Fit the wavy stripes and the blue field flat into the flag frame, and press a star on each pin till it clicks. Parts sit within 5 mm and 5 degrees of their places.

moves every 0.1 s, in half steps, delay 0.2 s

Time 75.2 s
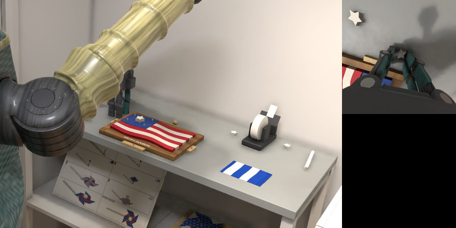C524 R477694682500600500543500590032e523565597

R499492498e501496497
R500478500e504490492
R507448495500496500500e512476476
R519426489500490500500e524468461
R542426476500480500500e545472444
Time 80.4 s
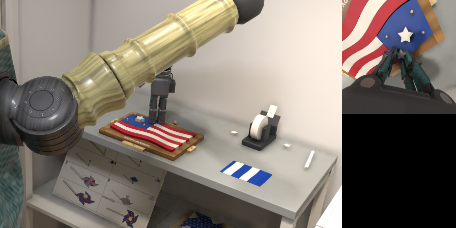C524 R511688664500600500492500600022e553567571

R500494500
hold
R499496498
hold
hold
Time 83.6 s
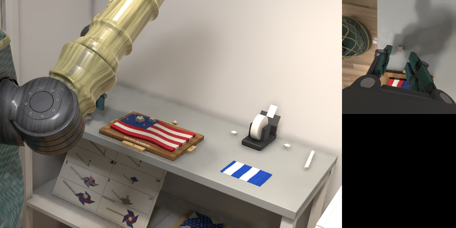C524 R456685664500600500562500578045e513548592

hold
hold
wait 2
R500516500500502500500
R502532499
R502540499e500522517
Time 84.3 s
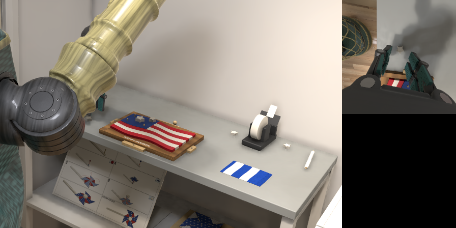C524 R456685664500600500562500578045e513549593

R500536500
R497526499
R497516499500500500460
R498506501500500500460
R500500500500500500460
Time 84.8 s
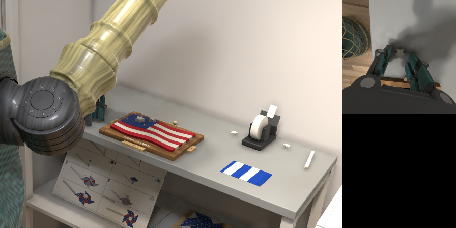C524 R457694664500600499563500578045e512553597

R499502498500500500468
hold
hold
R499500498
R499488498
R504472499
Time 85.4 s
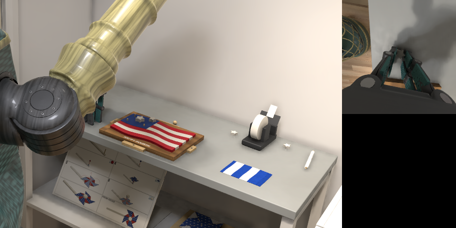C524 R457694664500600500563500578022e512553597

R519442495500498500500
R543420490500496500500e551470442
R578426481500494500500e577478426
R607448473498490501500
R625476468498488501500
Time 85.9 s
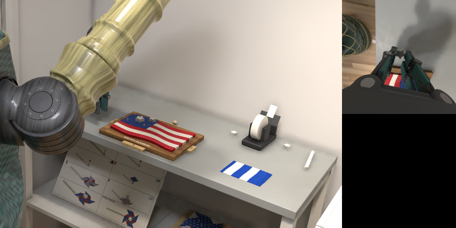C524 R463681662500600500561500579022e518548589

R629492469500488500500e590516426
R619500470499490498500e581522431
R607502473499490498500
R576504480
R543506488499496498500
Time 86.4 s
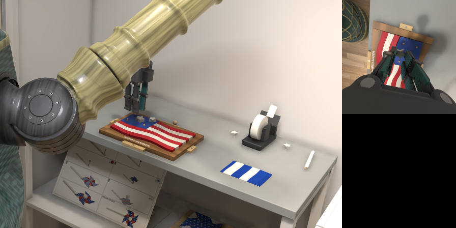C524 R495676654499600500553501585022e541550569

R518512496
R504516499
R500512500
hold
R498500501
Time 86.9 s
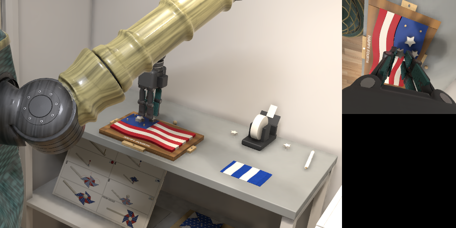C524 R504679652500600499551501586022e547552563

hold
hold
hold
hold
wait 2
R499506498
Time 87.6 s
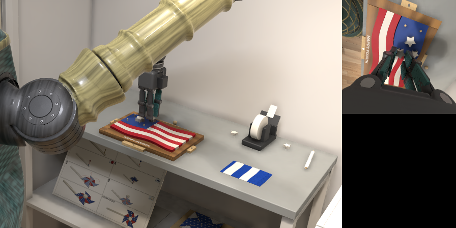C524 R504679652500600500551500586022e547552564

R499514496500502500500
R499522496
R500526496e505514509
R500524496
R499520498
R498514501
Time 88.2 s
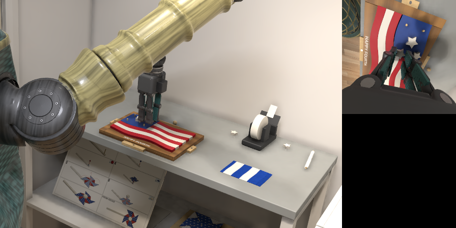C524 R504683652500600499551501586022e547554565

R498510501
R499508498
R499510498
hold
hold
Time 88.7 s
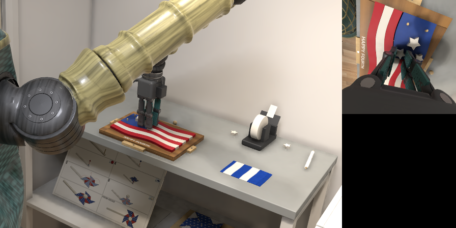C524 R504687651500600500551500586022e547556567

hold
hold
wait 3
R500502500
R499508498
R499512498
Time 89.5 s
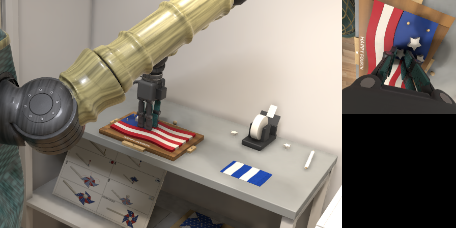C524 R504688651500600500551501586022e547556568

R499516498
R499518498
R499520498
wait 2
R499514498
R499506498
R499502498
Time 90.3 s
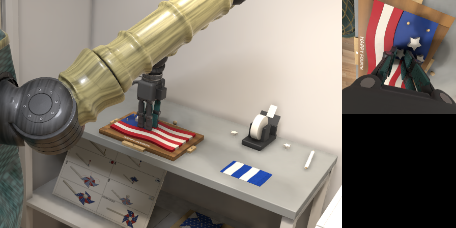C524 R504688651500600500551500586022e547556568

R499496498
hold
R498494501
hold
hold
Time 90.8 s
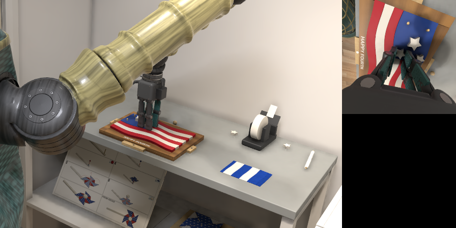C524 R504688651500600500551501586022e547556567

hold
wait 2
R500504500
R500508500500500500510
R497506499500500500506
hold
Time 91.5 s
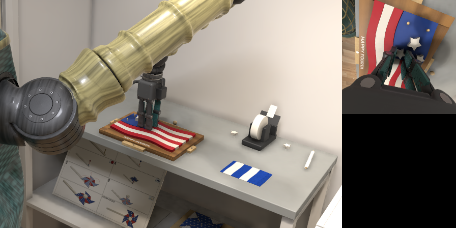C524 R504688651500600499551501586022e547555568

R500504500
R500502500
R500490500e509502490
R503474501
R511460502500508500500
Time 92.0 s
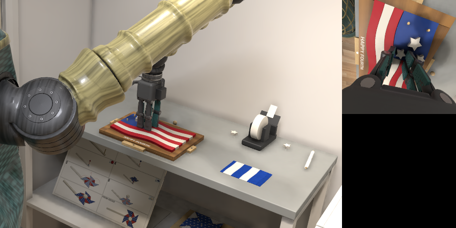C524 R504688651500600500551500586028e547555568

R527458503500522500517
R557474509500542500500
R588492512500562500500e515500477
R613500515500578500500e516504479
R623500516500588500500e511502485
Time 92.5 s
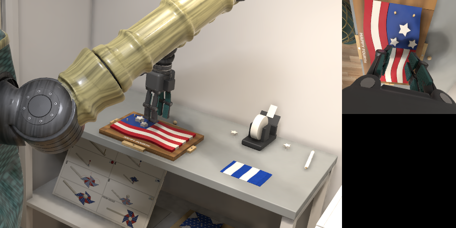C524 R513680653500600500569500572046e549553562

R626498517499592498500e505500492
R626498517499592498500e502502499
R627500519499592498500e501506504
R624500517499590498500e500508511
R615500517501584497500e497510516
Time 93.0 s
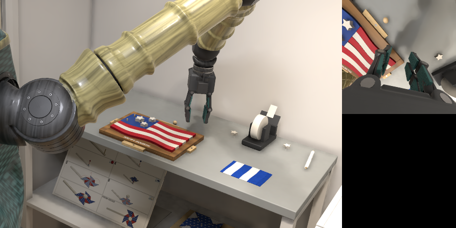C524 R546680657499600500600501498045e552554559

R599500514501572497500e496510518
R570504510499552498500e496512517
R541510506499530498500e497512516
R516518503501512497500e500510511
R504518500501504497500e501508508
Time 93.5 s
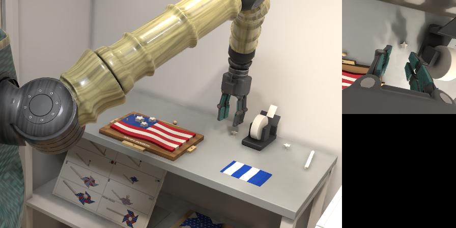C524 R571681661499600500580501440045e552557562

R499512498
hold
hold
hold
hold
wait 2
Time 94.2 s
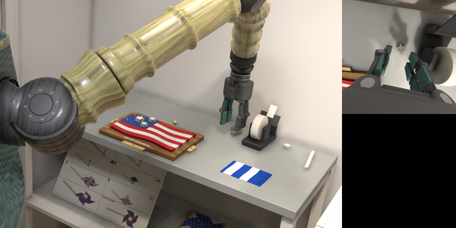C524 R573685661500600500577500436045e552559564

R497516503500502500500
R498532507500506500500
R500540506
R500538504500504500500
R498526501
R497512499500500500460
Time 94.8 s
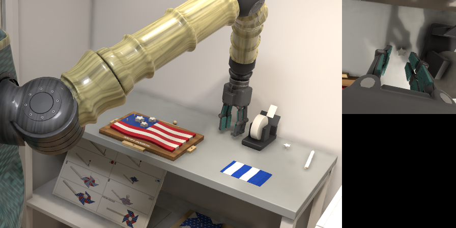C524 R573692662500600500575500433045e552562567

R497504499500498500460
R499500498500500500460
R500502500500500500472
R500500500
R498490501
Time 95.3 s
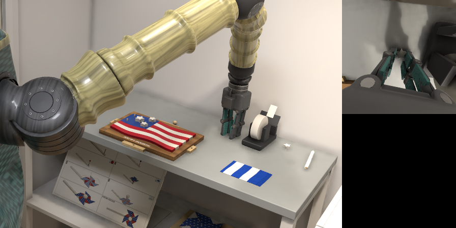C524 R573694662499600500574500433022e552564569

R496474500
R478442500e489464483
R454418498500502500500e482446475
R422414497499504498500e467432480
R393428495e453430490
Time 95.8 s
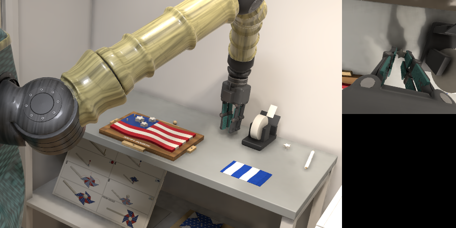C524 R570686662499600500574501433022e551560567

R376458495498504501500e446438503
R368482494499506503500e444450515
R366496495499506503500e442456522
R364500496501504502500e438460528
R364500496501504502500e436464528
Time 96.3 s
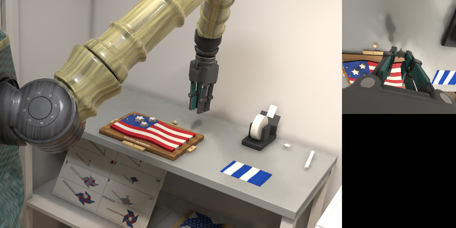C524 R544673661500600500572500430022e539543565

R363498494500506500500e431468528
R366498495498506501500e428470529
R370500495499504503500e426472530
R379500496501504502500e431476528
R393502495501504502500
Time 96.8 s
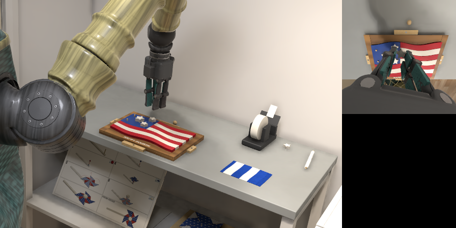C524 R505673659501600500568499427022e520533573

R426512496
R459522498
R483526500
R496522501
R500512500
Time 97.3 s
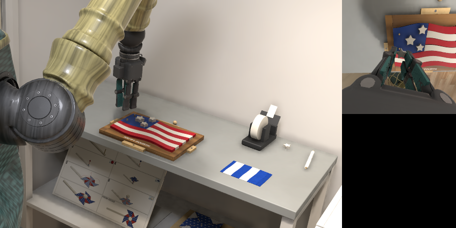C524 R484677658500600500567500425022e505530580

R500502500500502500500
hold
hold
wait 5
R499508498500496500500
R499518496
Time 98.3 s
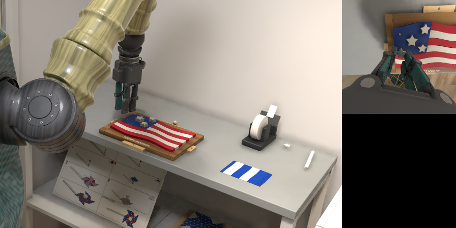C524 R484679658500600500566500425022e504531582

R497526497
R496526500
R496522500
R497518499
R498514501500498500500e501510508
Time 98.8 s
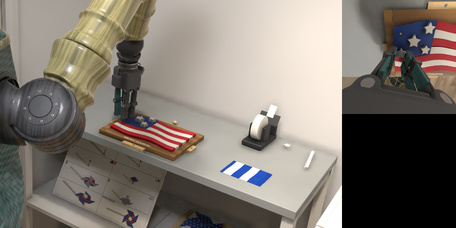C524 R484684658500600500567500426022e504533584

R498512501e502508506
R500510500e502506506
R500508500e500504504
Re499502503
hold
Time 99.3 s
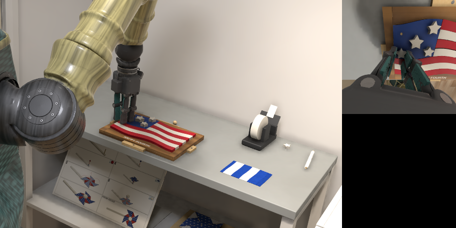C524 R484688658500600500568500427022e503535587

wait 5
R499504498
R499508498
R499514498
R500518500
R500518500
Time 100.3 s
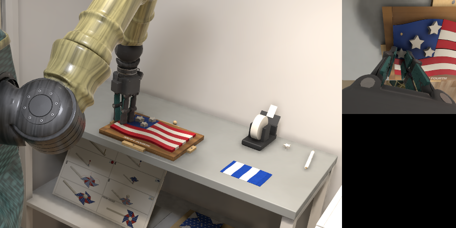C524 R484688658500600500568500427022e503535587

R500520500
hold
hold
R500514500
R500506500
R500500500e507500497
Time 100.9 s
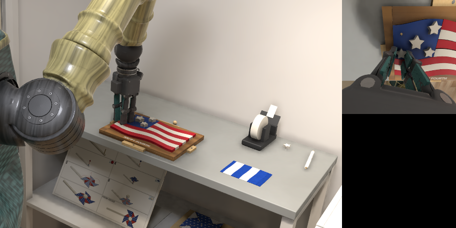C524 R484689658500600500568500427022e502536588

R500494500e505498496
Re503496497
R498494501
hold
hold
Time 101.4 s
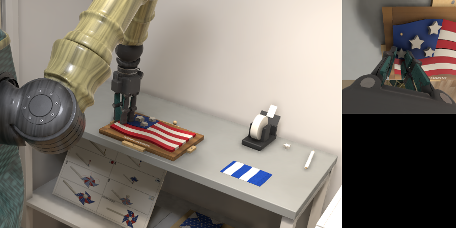C524 R484688658499600499568500427022e503535587

hold
hold
R499500498
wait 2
R500498500
hold
R500504500
R500510500502500499510
R500508500500500500506
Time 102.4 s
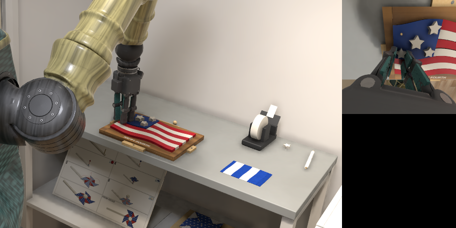C524 R484688658499600499568500427022e503535587

R499504498499500498500
hold
R500502500
R500492500e512498491
R502474499e514490480
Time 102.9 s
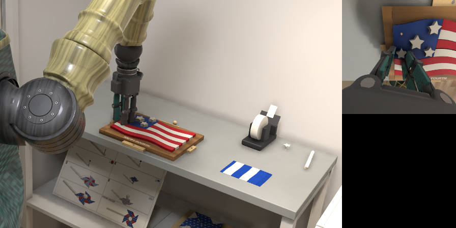C524 R484689658500600500568499427028e502535587

R512442498500504500500
R527414498500510500517
R561404496500518500500
R594412495500526500500e546466429
R619438494500534500500e554482439
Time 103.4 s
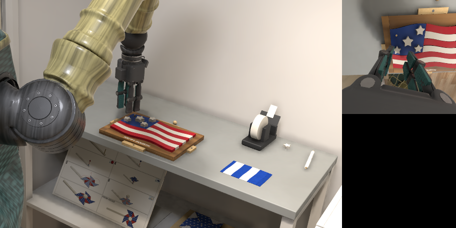C524 R488675658500600500564500423044e505530580

R631466491500538500500
R636486492500540500500
R634496492500540500500e544514479
R636500492499540498500e543520484
R638502491499540498500e541522489
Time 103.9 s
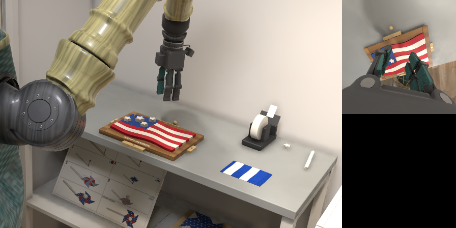C524 R521663656499600500536501407045e518526565

R636502492499540498500e538524492
R634500492499540498500e537526495
R633500491499540498500e535528497
R636500492499540498500e537532501
R634500492499538498500e536536504
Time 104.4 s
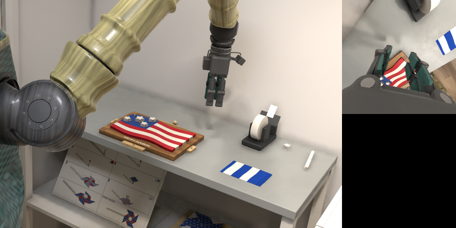C524 R557663654499600500499500400045e530533561

R634500492501538497500e536540506
R634500492501540497500e536544510
R631502491499540498500e537550514
R621512493499536498500e537556518
R607528494501530497500e533560520
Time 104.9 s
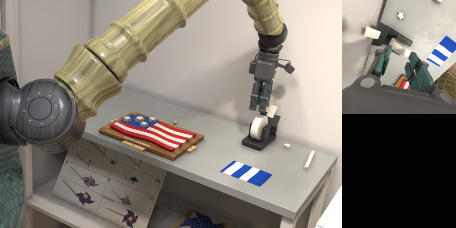C524 R594663652499600500463499407045e541543562

R573552496501522497500e527558522
R540570498501512497500e521552522
R515576499e517546522
R502570499e511536517
R496548500499500498500e507524512
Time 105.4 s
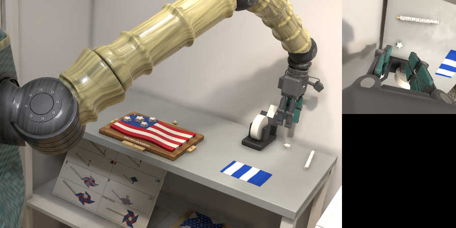C524 R615673651499600500445499417045e550559567

R496524501
R496508501
hold
R497498499
hold
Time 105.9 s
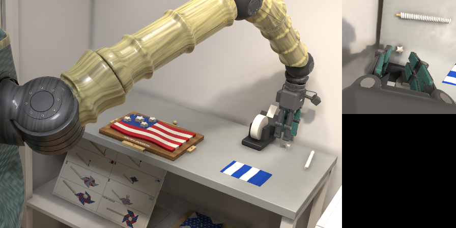C524 R615685651500600499444499417045e551565570

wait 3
R497514499
R498530501
R500540500502498499500
R500536500
R497524499
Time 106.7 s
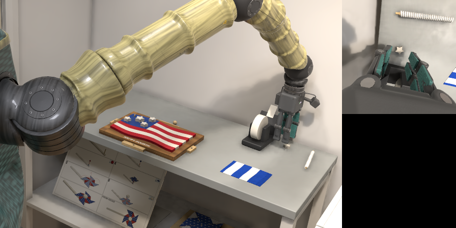C524 R615688651500600499444499417045e552567571

R497512499500500500460
R498504501500500500460
R498500501500500500460
R498500501500502500470
hold
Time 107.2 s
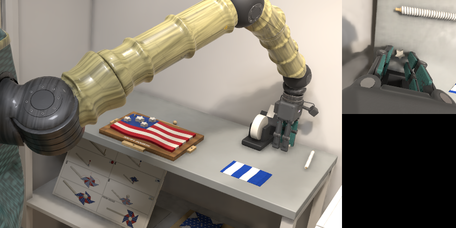C524 R615694651500600500445500416030e553570572

R497500499500500500500
R497498499
R497488499
R500470500
R498438501
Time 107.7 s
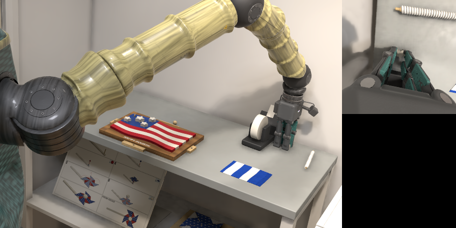C524 R615694651500600500445500417022e553570572

R496412501e490456478
R494398500
R487398500
R466416506500504500500
R438440511500508500500
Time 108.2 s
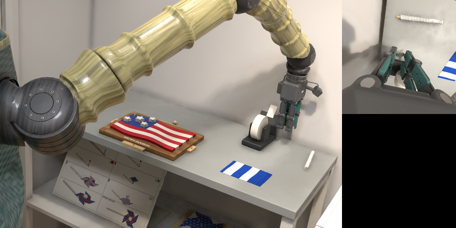C524 R615677651500600500445500417022e550561568

R404468517498512501500e449442506
R378486522498516501500e440444516
R368496524500518500500e429446522
R365498523500518500500e426450524
R364498523501518502500e424454524
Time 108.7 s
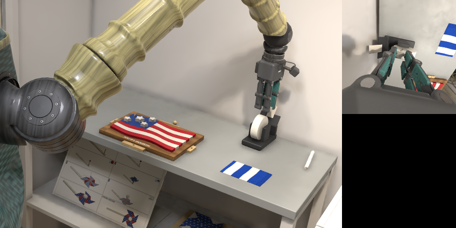C524 R592664655500600500437500423022e538545568

R364498523501518502500e421460528
R362498524499518503500e417464529
R362498524498518501500e414468528
R362498524500518500500
R364498523501516502500
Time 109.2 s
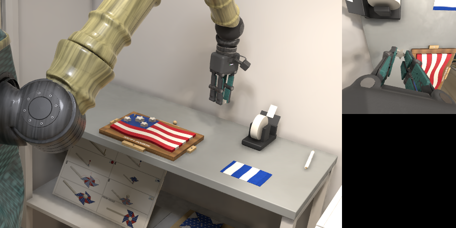C524 R555664661500600500424500435022e516533575

R364498525501516502500e413478524
R366500525501518502500e413482524
R364500523501518502500e408486524
R365504523500518500500e406492523
R374520522500516500500
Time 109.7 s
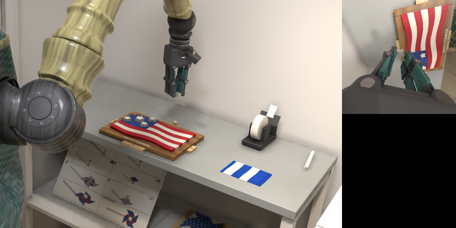C524 R523664667500600500416500446022e491526582

R390540520501514502500
R424558514501510502500
R458564507501506502500
R482550503
R494528502
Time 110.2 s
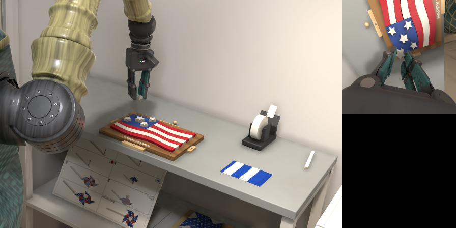C524 R491674672501600500409500459022e469528591

R500508500
hold
hold
R500500500
hold
hold
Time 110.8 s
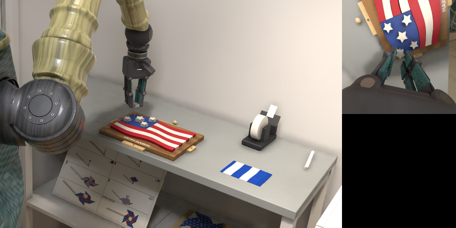C524 R490679672500600500409500459022e469532594

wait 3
R499506498
R499514498
R498524501e507514512
R499528503e507518514
R501524502e505516513
R501518502e504512509
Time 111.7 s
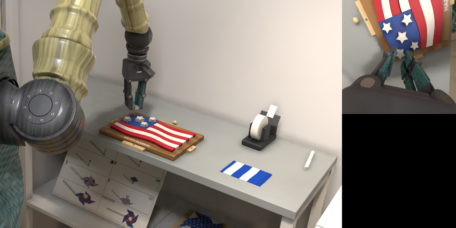C524 R490682672500600500409500459022e469533596

R500512500e503508507
R499510498e502506506
R500510500e502506506
R498508501e502506506
R498504501e501504504
